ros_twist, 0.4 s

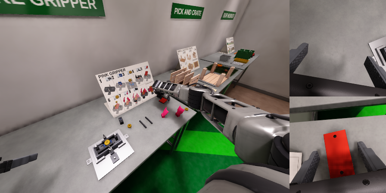R 614 -454 27, 23 -54 -81, -92 -39 0, 74. L 410 296 176, 55 -20 -81, -34 -94 0, 110. Base. Camera 118 -37 525, 71 -34 -61, -43 -90 0

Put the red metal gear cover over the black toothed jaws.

right_twist: {linear: {x: 0.002, y: -0.004, z: -0.025}, angular: {x: 0.00, y: 0.00, z: 0.00}}
right_gripper: {position: 0.074}
left_twist: {linear: {x: 0.000, y: 0.000, z: 0.000}, angular: {x: 0.00, y: 0.00, z: 0.00}}
left_gripper: {position: 0.110}
cmd_vel: {linear: {x: 0.000, y: 0.000}, angular: {z: 0.000}}
